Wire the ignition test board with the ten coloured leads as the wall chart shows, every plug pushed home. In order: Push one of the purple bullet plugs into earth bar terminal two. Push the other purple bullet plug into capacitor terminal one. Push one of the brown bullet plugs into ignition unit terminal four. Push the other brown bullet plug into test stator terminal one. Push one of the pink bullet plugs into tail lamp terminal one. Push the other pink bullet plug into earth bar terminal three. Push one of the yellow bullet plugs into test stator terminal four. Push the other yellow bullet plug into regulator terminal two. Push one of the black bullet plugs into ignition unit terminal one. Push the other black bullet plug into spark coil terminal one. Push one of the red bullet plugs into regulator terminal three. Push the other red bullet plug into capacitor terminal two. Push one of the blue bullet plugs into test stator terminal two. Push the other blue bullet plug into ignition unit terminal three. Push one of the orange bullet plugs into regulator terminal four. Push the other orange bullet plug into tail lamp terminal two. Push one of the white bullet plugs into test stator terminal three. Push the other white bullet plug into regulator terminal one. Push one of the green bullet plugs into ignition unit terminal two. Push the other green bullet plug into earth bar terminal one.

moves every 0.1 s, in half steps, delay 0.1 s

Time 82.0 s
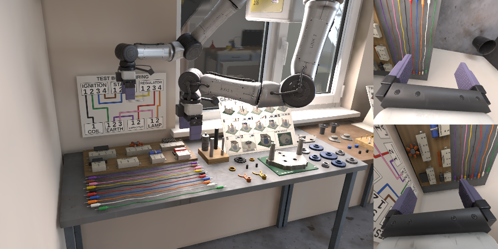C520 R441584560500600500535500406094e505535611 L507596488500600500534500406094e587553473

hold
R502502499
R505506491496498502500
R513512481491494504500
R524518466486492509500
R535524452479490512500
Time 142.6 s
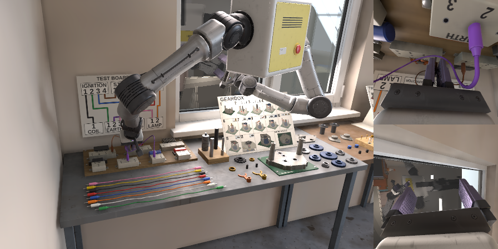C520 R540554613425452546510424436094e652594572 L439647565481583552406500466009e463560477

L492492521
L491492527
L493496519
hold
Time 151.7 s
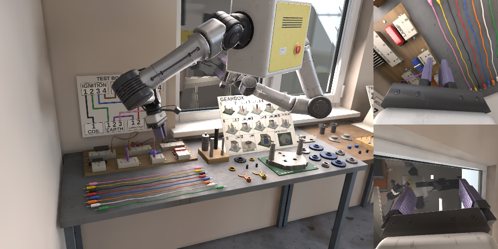C520 R540554613425452546510424436094e652594572 L479627547530595491469500405017e462556475

L558530481494462461500
L556534482497462461500
L554538483499462461500
L552540484502462462500
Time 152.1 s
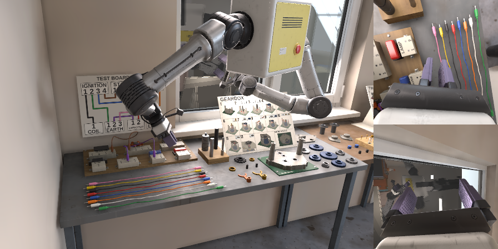C520 R540554613425452546510424436094e652594572 L492633543557582498497500400017e466559471

L547548487505462464500
L541554489506464466500
L532554493508470470500
L522548496507476477500
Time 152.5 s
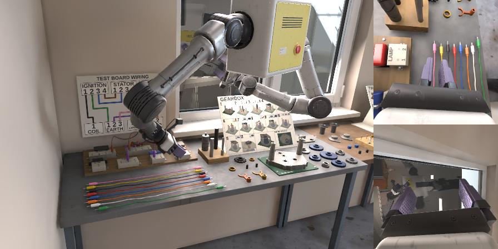C520 R540554613425452546510424436094e652594572 L502643540575564518524500403017e473564467

L513530498506486488500
L504512500
hold
hold
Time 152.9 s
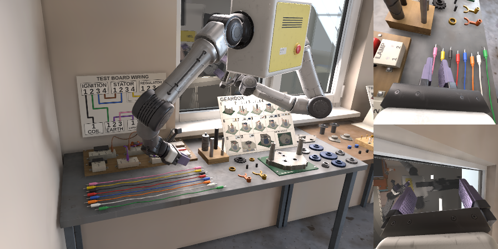C520 R540554613425452546510424436094e652594572 L506650540579554530535500406017e478569467

L520504506
L542512513
L557516522497502499500
L558518523
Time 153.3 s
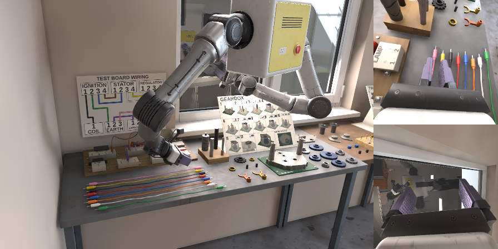C520 R540554613425452546510424436094e652594572 L509651541578555529535501406017e479571467

L544520517
L527522509
L512520503
L503518501
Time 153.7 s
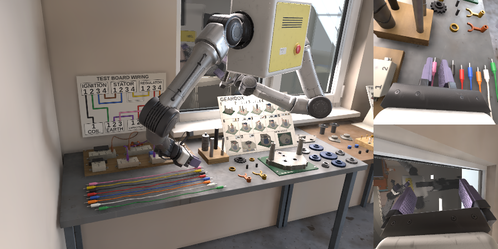C520 R540554613425452546510424436094e652594572 L519655545579554528534499406017e483576470

L500514500
L500510500
hold
hold
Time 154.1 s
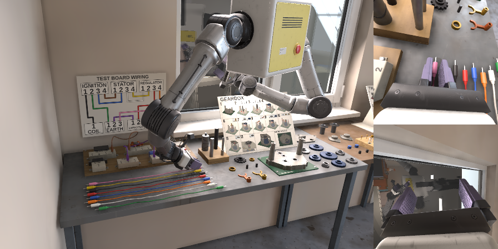C520 R540554613425452546510424436094e652594572 L519658545579554528534499406017e484578471

L499502498500500500483
hold
hold
L501502497
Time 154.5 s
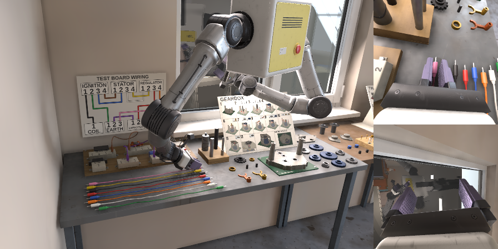C520 R540554613425452546510424436094e652594572 L519658545579554529534500406012e484578472

hold
hold
L499480498497504504500
L496456500495510509500
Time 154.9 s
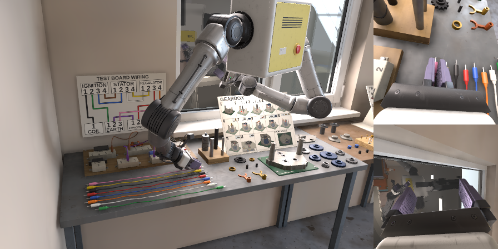C520 R540554613425452546510424436094e652594572 L519658545579554529534500406009e484578472

L490432507495518518500
L488422512496526524500
L489428514494532529500
L490442511494536534500
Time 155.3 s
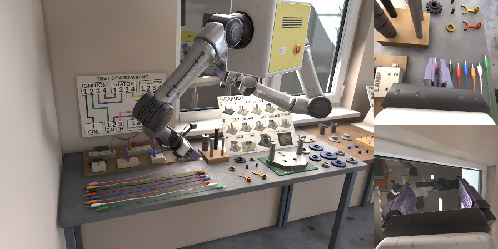C520 R540554613425452546510424436094e652594572 L518646546575564517522500402009e477571470

L491458513496538537500
L493470512498540538500
L494476512503540539500
L494478510506540539500
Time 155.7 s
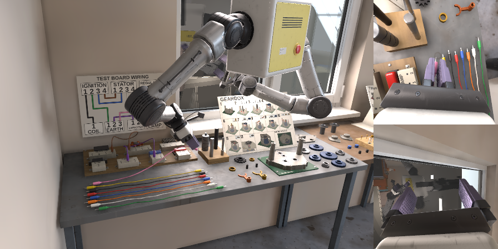C520 R540554613425452546510424436094e652594572 L516636549557582497495499400009e471569476

L493480508509538538500e488504530
L493484508511538537500
L490488507513538536500
L487492506515538535500
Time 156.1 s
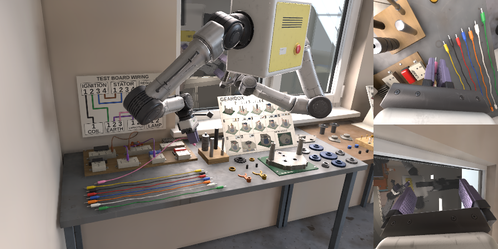C520 R540554613425452546510424436094e652594572 L514632551529595490467500406009e468570482

L487496504518540533500
L485498505521540534500
L485498505524538533500
L484498503525538530500
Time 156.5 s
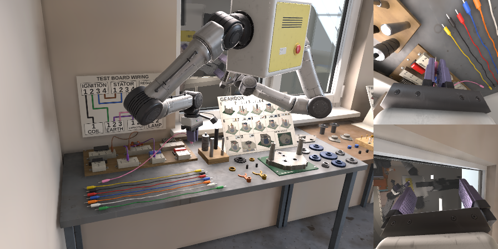C520 R540554613425452546510424436094e652594572 L511630552502600498441500419009e468571484

L483500501528540526500
L480502501530540526500
L480508501532538525500
L479516503533538522500
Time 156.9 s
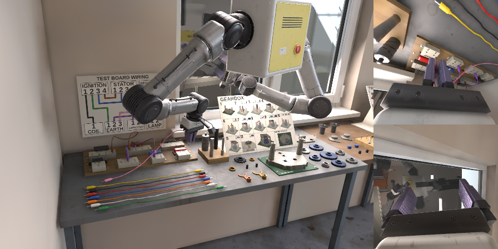C520 R540554613425452546510424436094e652594572 L507630553484597521421500439009e468567478

L477534509530534517500e497476475
L476550514528530511500
L474556525520520508500
L480552532511512504500
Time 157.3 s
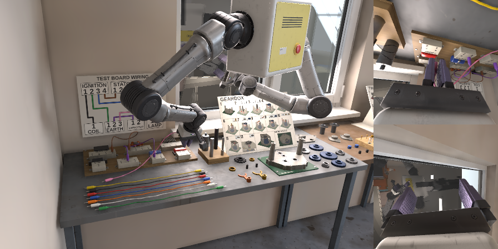C520 R540554613425452546510424436094e652594572 L503637554480587546408500461009e468563473

L484534536505506502500
L486516531
L493506517
hold
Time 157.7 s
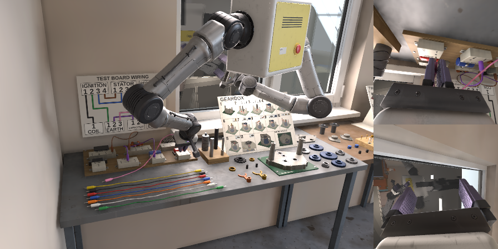C520 R540554613425452546510424436094e652594572 L499645561481584551406500466009e469567477

L500500500
hold
hold
hold
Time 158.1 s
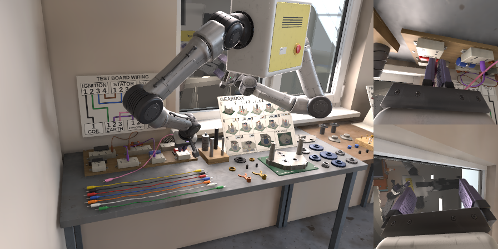C520 R540554613425452546510424436094e652594572 L499645562481584551406500466009e469567477

hold
hold
hold
hold
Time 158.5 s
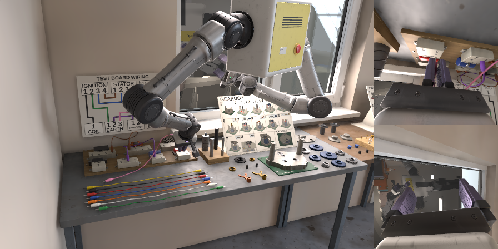C520 R540554613425452546510424436094e652594572 L499645562481584551406500466009e469567477

L501504502502500499500
L501508502
L501510502
L502510499
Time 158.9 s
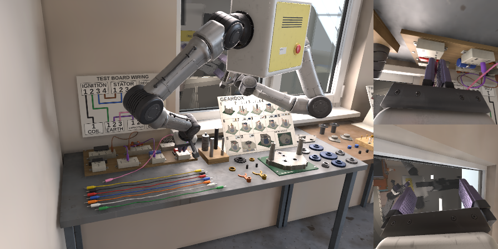C520 R540554613425452546510424436094e652594572 L499646562482583552406500466009e469568477

L502510499
L500508500
hold
hold
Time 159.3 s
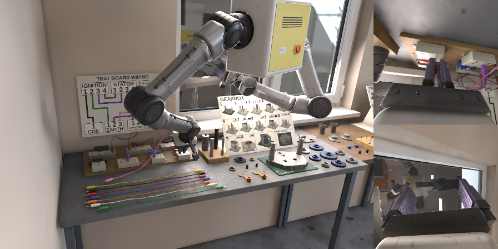C520 R540554613425452546510424436094e652594572 L499648562481583552406500466009e470569478

hold
L502508499
L501514497
L501516497499498498500
L500516496
L502518495
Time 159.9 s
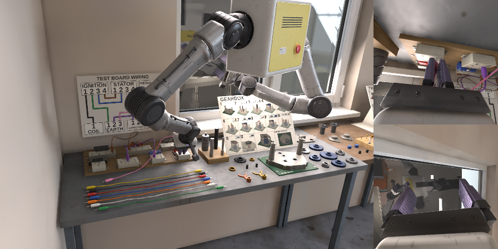C520 R540554613425452546510424436094e652594572 L499649562481583553406501466009e471569478

L502520495
hold
L502512495
hold
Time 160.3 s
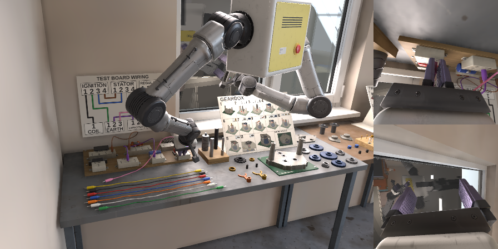C520 R540554613425452546510424436094e652594572 L499650562481583553406501466009e471570477

hold
L501506497e493500508
L500500500496500500510e491498509
L500498500497500499508
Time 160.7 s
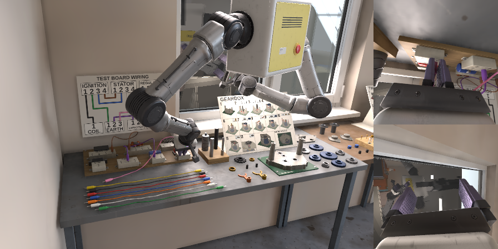C520 R540554613425452546510424436094e652594572 L499650562481583553406501466009e471570478

hold
hold
hold
hold
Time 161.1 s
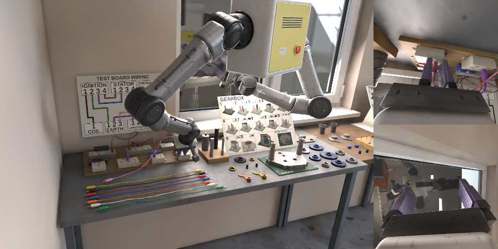C520 R540554613425452546510424436094e652594572 L499650562482583552406501466017e470570478

hold
hold
L500482496497502499500
L499460489495504498500
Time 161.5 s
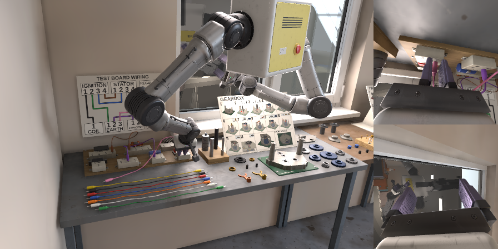C520 R540554613425452546510424436094e652594572 L499650562482584552406501466017e470570478

L492436484488510497500
L486422480482518495500
L473420475472524493500
L462430467463530493500
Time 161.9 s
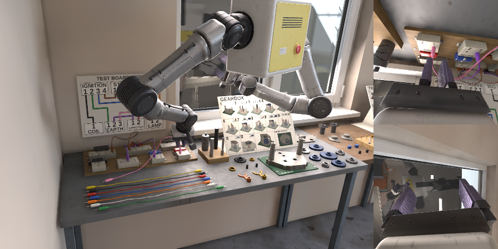C520 R540554613425452546510424436094e652594572 L497636558489589544403500475017e464561476

L453450462459534493500
L445472460458536496500e465436510
L440488458457536498500
L436496455456536501500
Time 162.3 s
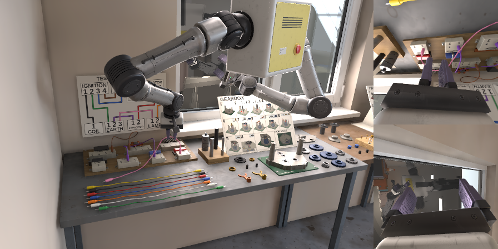C520 R540554613425452546510424436094e652594572 L487627550500598518400500499017e456545476

L433500452455536504500
L433500452457536507500
L432500455458536509500
L430500456458536514500
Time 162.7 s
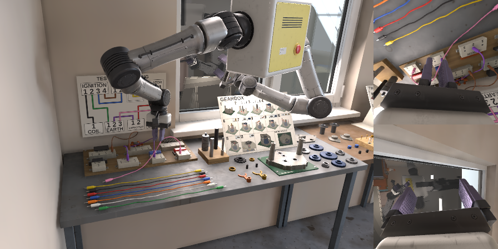C520 R540554613425452546510424436094e652594572 L473626540497599488403500525017e452539479

L431504458459536517500
L432508459460534519500e489500528
L432514459461534521500
L431518462463536524500
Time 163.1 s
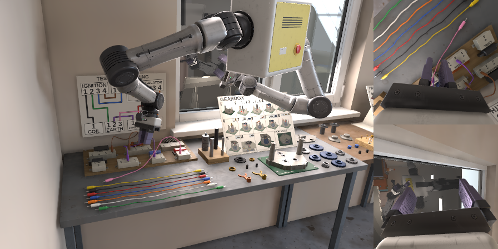C520 R540554613425452546510424436094e652594572 L459627531479590463413500549017e450539483

L434526465466536525500
L435530467467536529500
L441538470470536530500
L449546476473534531500
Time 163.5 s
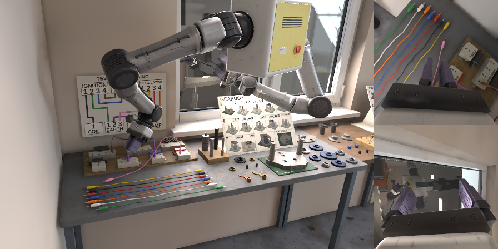C520 R540554613425452546510424436094e652594572 L445633524453573451428500570017e450542488

L463550482478530528500
L472548489484524523500
L487530495491514513500
L496512500
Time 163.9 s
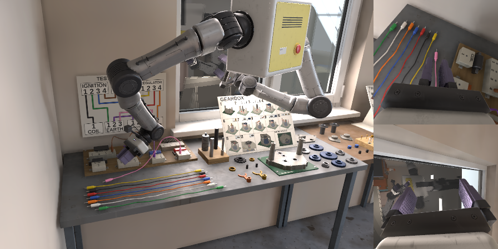C520 R540554613425452546510424436094e652594572 L437642520432556452443500582017e451551495

hold
hold
L480510490500502500503e496492500
L460520477500504500500
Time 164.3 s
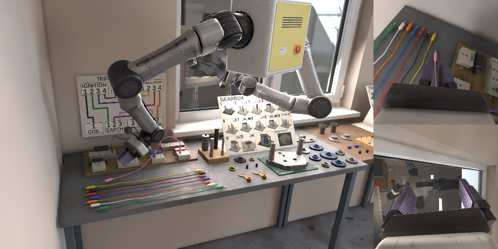C520 R540554613425452546510424436094e652594572 L437643520431555453444500583017e451552496

L449532471501504502500
L452542474501504502500
L465548483502504499500
L480546490
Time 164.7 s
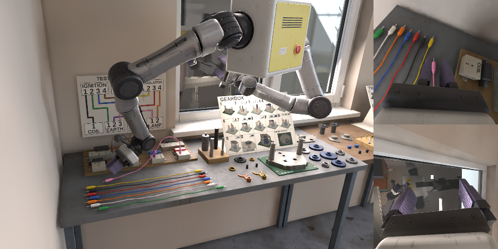C520 R540554613425452546510424436094e652594572 L427651515429554455446500584020e452553497

L490536494500502500500
L497524499
L500514500
L501510502
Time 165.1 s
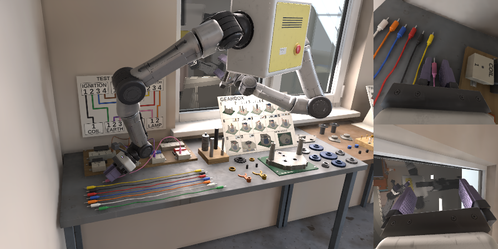C520 R540554613425452546510424436094e652594572 L425657514429554456447500585020e454558499

L500506500
L500504500
L500504500502500499480
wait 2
L500504500500500500500
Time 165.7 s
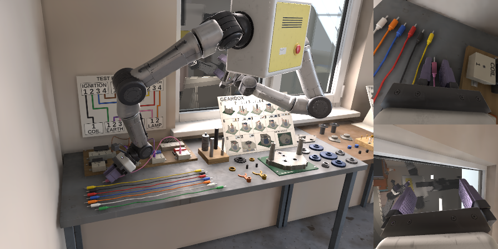C520 R540554613425452546510424436094e652594572 L425658514429555456447500585021e454559500

hold
hold
hold
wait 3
L501480506505496496500
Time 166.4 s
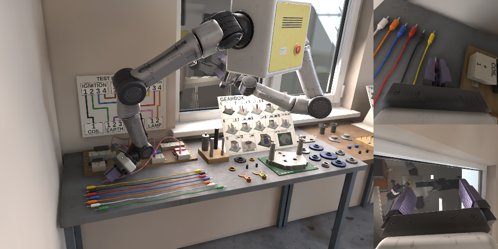C520 R540554613425452546510424436094e652594572 L425658513429554455447500585009e454559500

L503456510507492492500
L506432513511484486500e477438466
L511424515516476477500
L513430518522470472500
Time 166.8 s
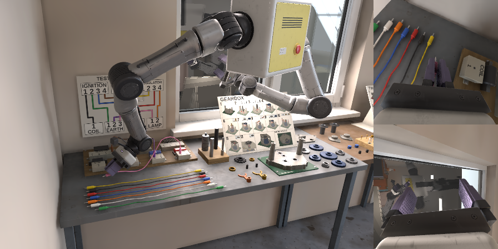C520 R540554613425452546510424436094e652594572 L426650515435561454442499581009e451552495

L514444520527466469500
L514458520530462470500
L514466520533462471500
L515474517536462474500
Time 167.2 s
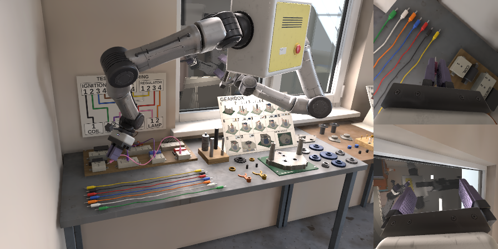C520 R540554613425452546510424436094e652594572 L429637519461580455424499565009e450539486

L517478516538462477500
L519486516539464479500
L521490516540464481500
L524494517541464485500
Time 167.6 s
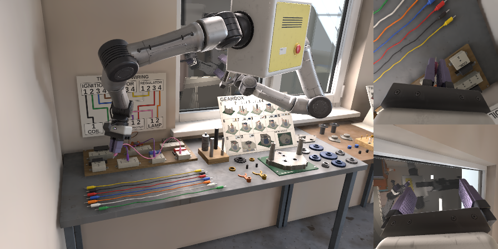C520 R540554613425452546510424436094e652594572 L432633523486595472409499542009e451534477

L526496517540462487500
L527498518542462491500
L527498518543464493500
L530500517545464496500
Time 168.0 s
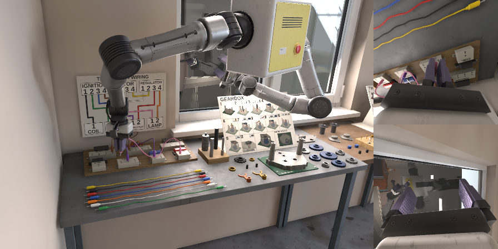C520 R540554613425452546510424436094e652594572 L438632527499600500401499515009e455530469

L529502515544464499500
L532506516541464503500
L531512518540466505500
L528522522534470506500
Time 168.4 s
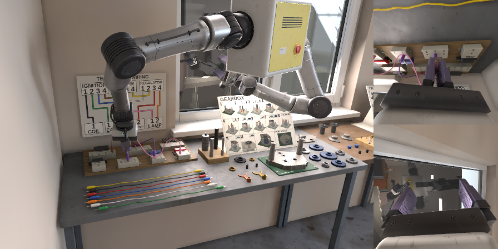C520 R540554613425452546510424436094e652594572 L444632530496595530401499488009e459528462

L525532524527476505500
L520538528522480505500
L512544534518486505500
L503544539513490505500
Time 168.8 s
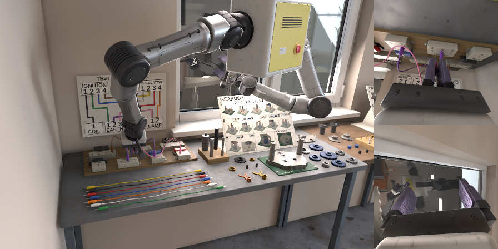C520 R540554613425452546510424436094e652594572 L449638535485586548405500470009e461535461

L493530541
L489516532
L491504518
hold
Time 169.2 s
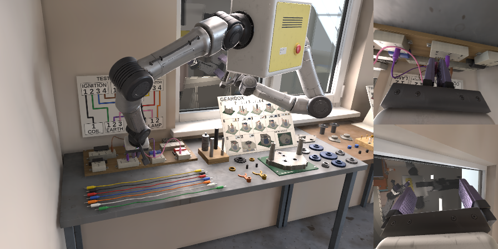C520 R540554613425452546510424436094e652594572 L448645543481583552406500466009e463545465

hold
hold
L500504500
L499510498
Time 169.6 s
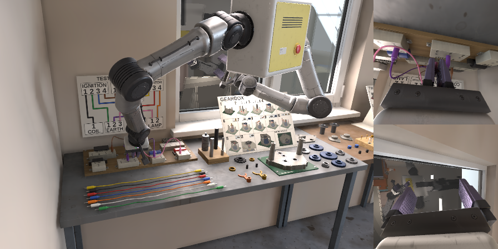C520 R540554613425452546510424436094e652594572 L448645544481583552406500466009e462546466

L501512497499498498500
L500510500
L501508502
L500508500
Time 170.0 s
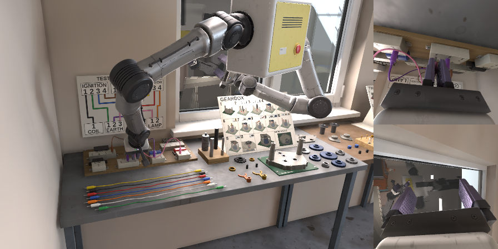C520 R540554613425452546510424436094e652594572 L448647544481583552406501465009e463547466

hold
hold
L500502500498500501500
hold
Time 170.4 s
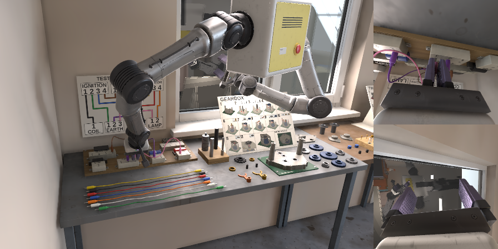C520 R540554613425452546510424436094e652594572 L448648544482583552406501465009e463548466

hold
L501508497
L501514497
L503518496
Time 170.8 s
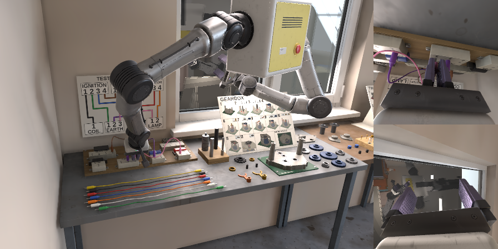C520 R540554613425452546510424436094e652594572 L448648544481583552406500466009e463548466

L503516496
L503518496
L505520496
L505518496
